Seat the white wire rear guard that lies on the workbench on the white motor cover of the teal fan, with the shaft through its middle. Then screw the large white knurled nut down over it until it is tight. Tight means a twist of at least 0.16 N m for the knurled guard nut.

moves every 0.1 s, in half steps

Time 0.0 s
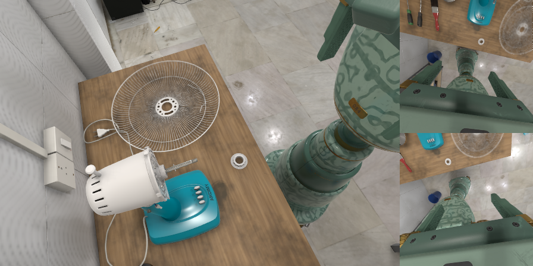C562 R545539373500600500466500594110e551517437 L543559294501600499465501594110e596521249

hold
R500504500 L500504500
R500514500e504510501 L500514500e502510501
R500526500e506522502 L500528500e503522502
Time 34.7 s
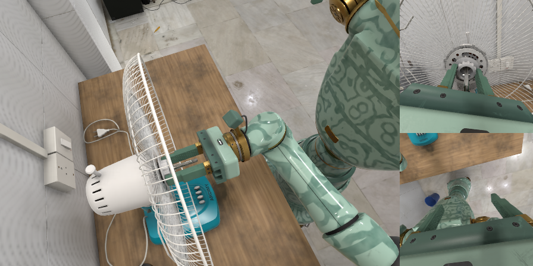C562 R545574373500600500466500594110e548551437 L477607286406500465470551581042e572607247

L498498503405502466500e499434502
L499498504405502466500
L499498504403502465500e500432512
L498498506403502465500
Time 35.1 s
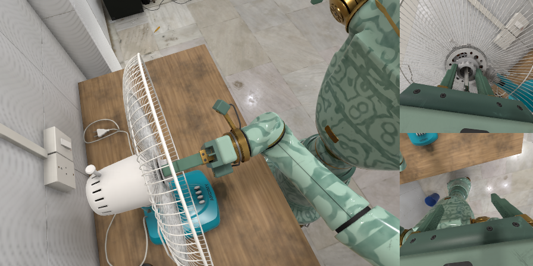C562 R545574373500600500466500594110e548551437 L477607285406500466491597524042e572593248

L498498506405502466500e498436521
L498498506405502466500
L498498506403502465500e502440530
L497498508403502465500
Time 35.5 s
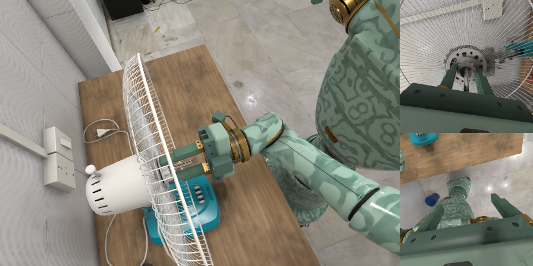C562 R545574373500600500466500594110e548551437 L477607285406500466518586453042e572579253

L499498509403502465500e502444540
L498498506403502465500e502462530
L498498506405502466500e501484513
L498498506405502466500e499500502
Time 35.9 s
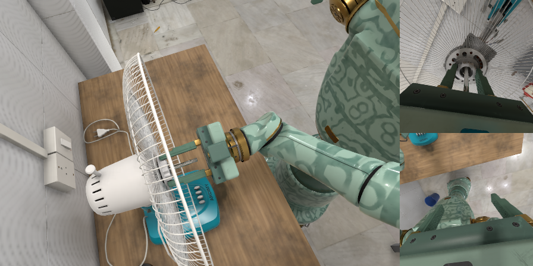C562 R545574373500600500466500594110e548551437 L477607285406501465534525409042e573571259

L498498506403502465500e499504497
L498498506408502466500e499504497
L498498506421504472500e501496503
L498498506438504478518e500500500
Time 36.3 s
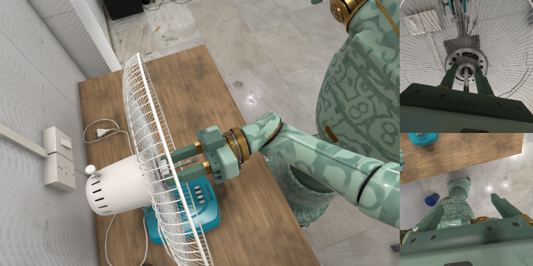C562 R545574373500600500466500594110e548551437 L477607285406501465531455416042e573571259

L498498506464502489500
hold
hold
hold
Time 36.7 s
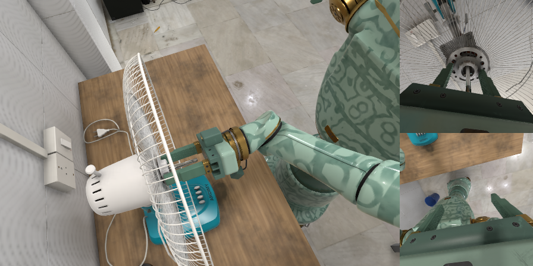C562 R545574373500600500466500594110e548551437 L476607286406500465528441425060e572572259

L502500501
hold
hold
hold
L503498502525502509500
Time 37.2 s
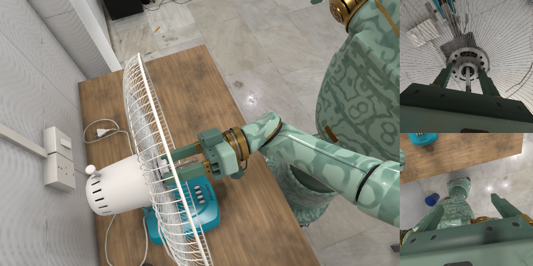C562 R545574373500600500465500594110e548551437 L477607286406500466528443423060e572572259

L506498502553502518500
L503498499575500528500
L501498498591500533500
L501498498595500534500e500560471
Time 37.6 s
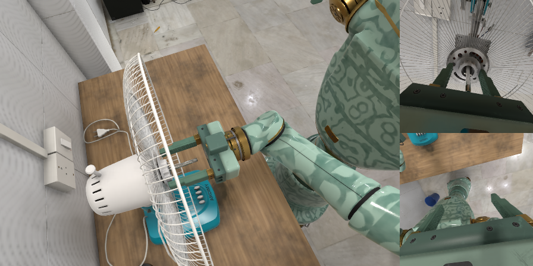C562 R545574373500600500466500594110e548551437 L477607286406501466534505406060e572581252

L501500498597500535500
L501500498596500537500e499560480
L501500498597500538500
L500498500596500537500e499562490
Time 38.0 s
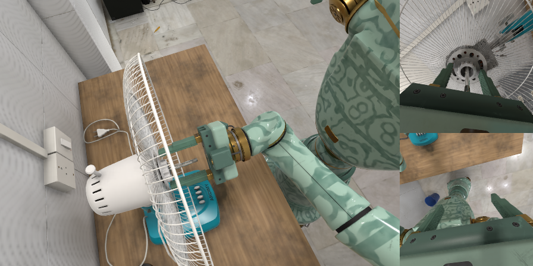C562 R545574373500600500466500594110e548551437 L477607286406501467522575438060e572595247

L500498500596500537500
L503500499596500537500e502564497
L501502498596500537500
L500500500597500538500e503564507
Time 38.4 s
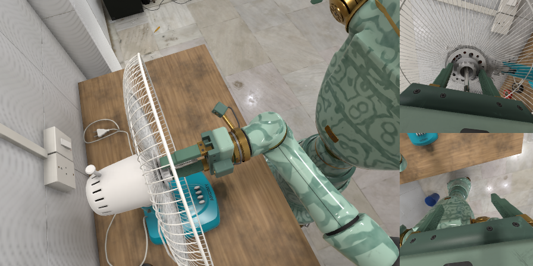C562 R545574373500600500466500594110e548551437 L477607286406500466497600508060e572609247

L500500500597500535500
L502500501597500535500e505562515
L503500499596500537500
L502500501596500537500e506560523
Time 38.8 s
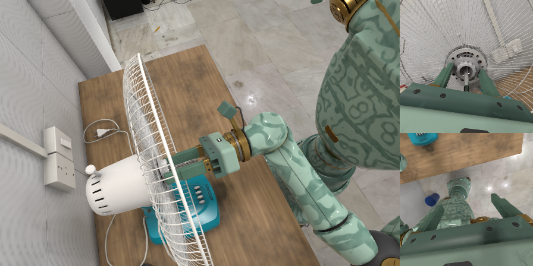C562 R545574373500600500466500594110e548551437 L477607286406500466474563573060e573623250

L500500500596500537500
L502500501596500537500e507558533
L502502501596500537500
L502500501596500537500e507554543
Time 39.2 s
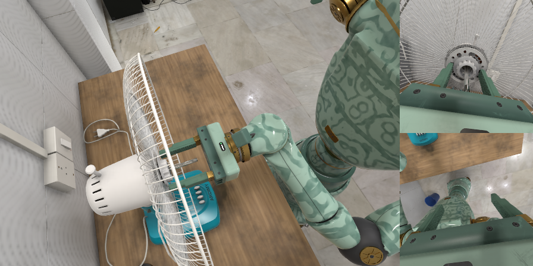C562 R545574373500600500466500594110e548551437 L477607286406500466466489593060e575637258

L503500499596498537500
L503500499598498536500e507546550
L500500500596500537500
L500500500596500537500e510538557
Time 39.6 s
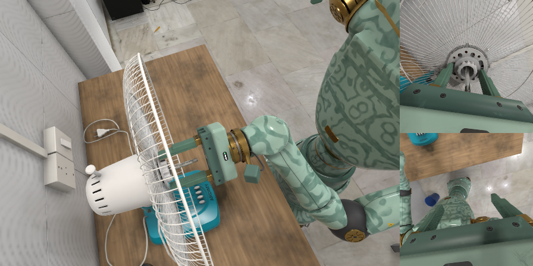C562 R545574373500600500466500594110e548551437 L477607286406500466479420557060e577647269

L502502501596500537500
L503500502596498537500e511530567
L502500501596498537500
L499500502594500536500e510518572
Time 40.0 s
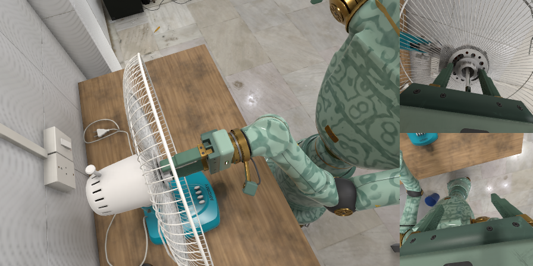C562 R545574373500600500466500594110e548551437 L477607286406501466505401485060e579654284

L499502502592500534500e510512569
L500500500578498530500
L501500498553498521460
L501500498525500509460
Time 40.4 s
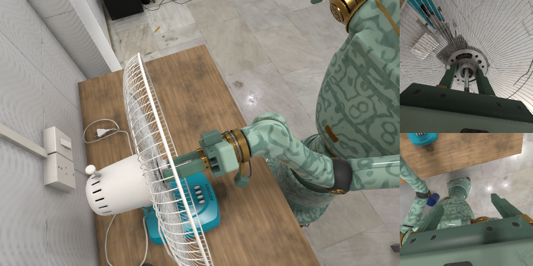C562 R545574373500600500466500594110e548551437 L477606286406500466522424439042e581655298

L499504502504500501460
L501506503499500497490
L501506503499500497490
L499506502499500497490
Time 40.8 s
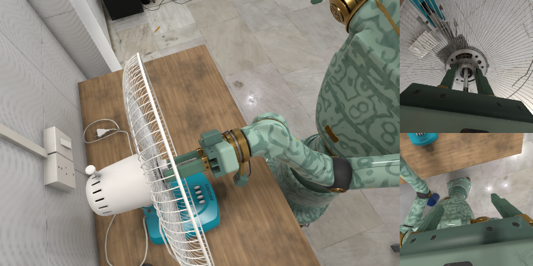C562 R545574373500600500466500594110e548551437 L477606286406499465523425438042e581655299

Le499502490
hold
hold
hold
hold
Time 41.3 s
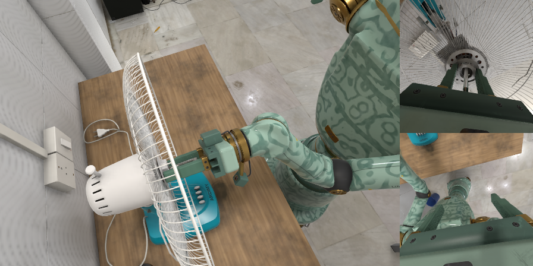C562 R545574373500600500466500594110e548551437 L477606286406500465523425438042e581655297

L499504502473502487500
L499504502445502478500
L499504502423502471500e492496440
L499504502409502464500e490488424
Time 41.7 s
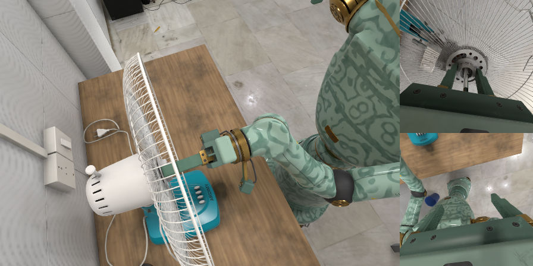C562 R545574373500600500466500594110e548551437 L477606286406500465508403477042e580655290

L499504502400500463500
L499504502398502462500e490476424
L499504502398502462500
L499504502400502463500e492466428
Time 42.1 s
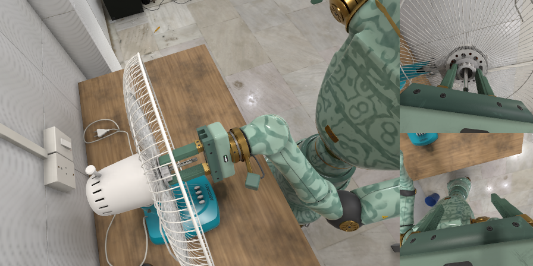C562 R545574373500600500466500594110e548551437 L477606286406500465481415549042e577650275

L499506502400502463500
L499506502397504463500e494458433
L499506502400504463500
L499506502400502463500e494448443
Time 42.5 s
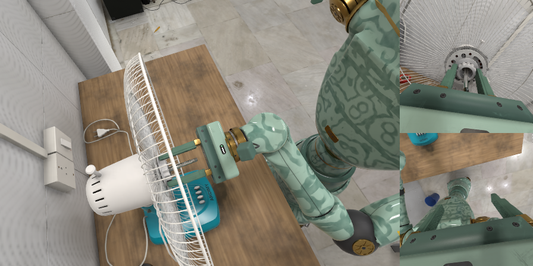C562 R545574373500600500466500594110e548551437 L477606286406500465466478591042e575641262

L499506502398502462500
L500506500400502463500e496442452
L500504500401502461500
L500504500401502461500e496438466
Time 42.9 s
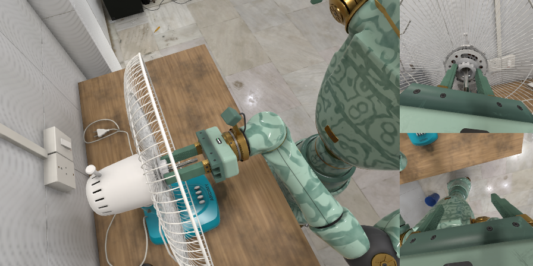C562 R545574373500600500466500594110e548551437 L476606286406499466471555578042e573628253

L500504500398500462500
L501502498401500461500e497434476
L503502499403500462500
L503500499402500464500e497434486
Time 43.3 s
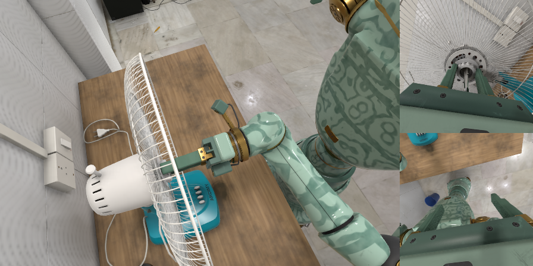C562 R545574373500600500466500594110e548551437 L476607286406500466494599515042e572614248

L503500499403500465500
L503498499403500465500e498434499
L502496501403500465500
L502496501405500466500
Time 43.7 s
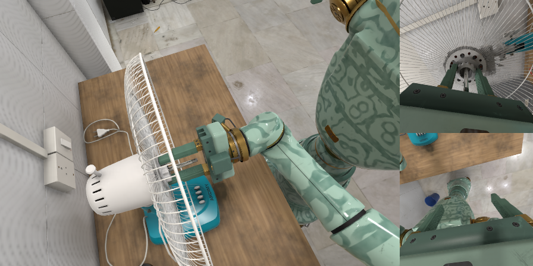C562 R545574373500600500465500594110e548551437 L476607286406501466521580444042e572599247

L502494501402500467500e498432513
L501494503402502467500
L502494504402502467500
L501494506402502467500e501438527
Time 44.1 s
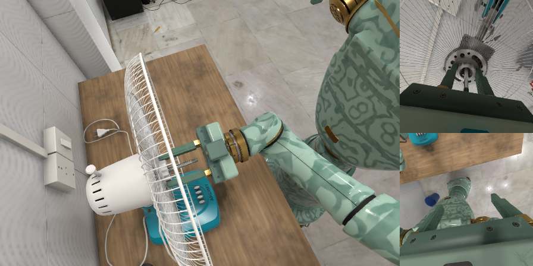C562 R545574373500600500466500594110e548551437 L476608285406501465535513407042e572586251

L501492506402502467500
L500492507402502467500
L502492508404504468500
L502494508403504465500e503462528
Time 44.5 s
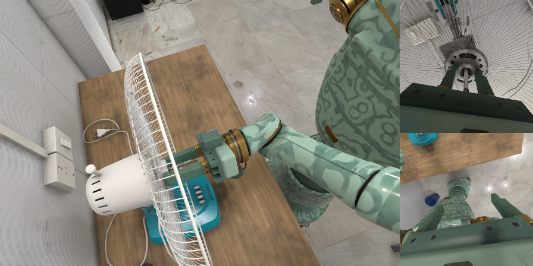C562 R545574373500600500466500594110e548551437 L477607285406501465527437427042e572573258

L501494510403502465500e501482517
L501494510403504465500e501496503
L501496510403504465500e500500500
L501496510405504466500e498504499
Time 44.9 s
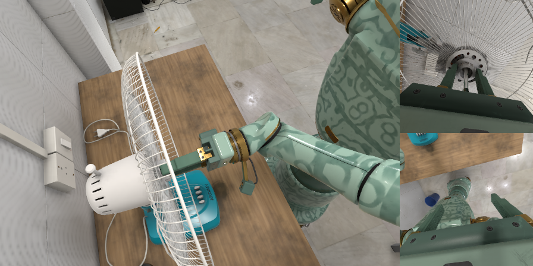C562 R545574373500600500466500594110e548551437 L476607284407501464503400491042e573571260

L501496510421504472500e500506493
L501498510439504479518e498504499
L501498510467504488500e499500502
L501500506491502496500
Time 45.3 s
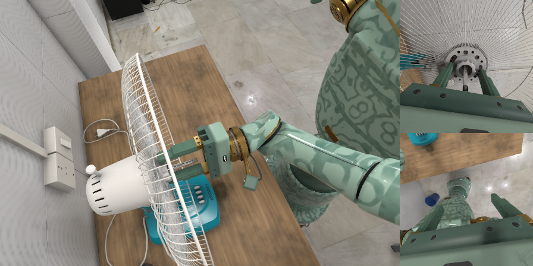C562 R545574373500600500466500594110e548551437 L476606286406500465489405528060e572571260

hold
hold
L500500500
hold
hold
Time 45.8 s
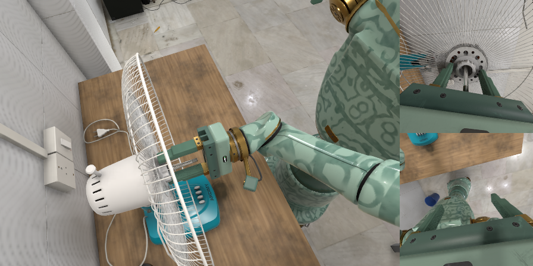C562 R545574373500600500465500594110e548551437 L476607286406500466490405528060e572571260

hold
L502498501522500507500
L503498502544500517500
L503500499561500524500
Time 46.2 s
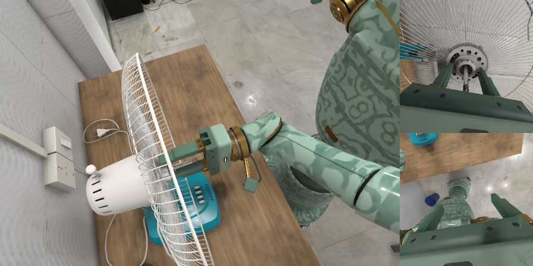C562 R545574373500600500466500594110e548551437 L477607286406500466498400506060e572574258

L501500498575500528500
L501500498581500530500
L503498499581500530500
L503498499580500531500
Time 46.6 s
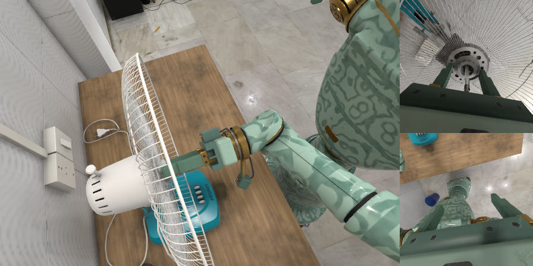C562 R545574373500600500466500594110e548551437 L477607286406501466519418446060e572585251

L501498498580500531500e500548481
L498500499580502531500
L498500499578500530500
L498500499567500525500
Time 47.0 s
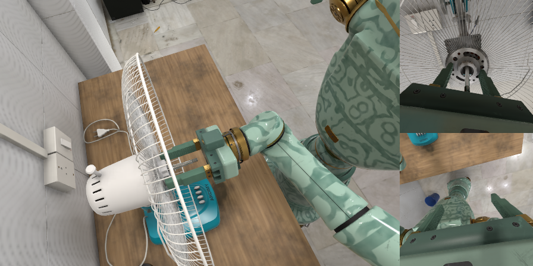C562 R545574373500600500466500594110e548551437 L476607286406501466532469411060e572596248

L500500500550500519460e501528496
L503500499527500510460
L502498501507500504460
L501500503499500502490
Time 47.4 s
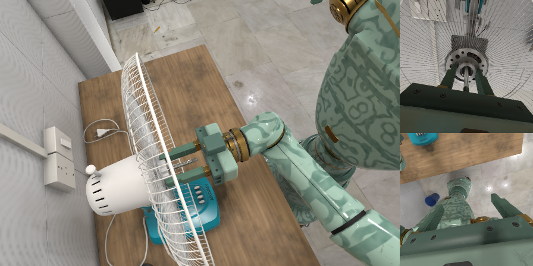C562 R545574373500600500466500594110e548551437 L476607285406501466534488407042e572600247

L501500503499500502490
L501500503500502500490
hold
hold
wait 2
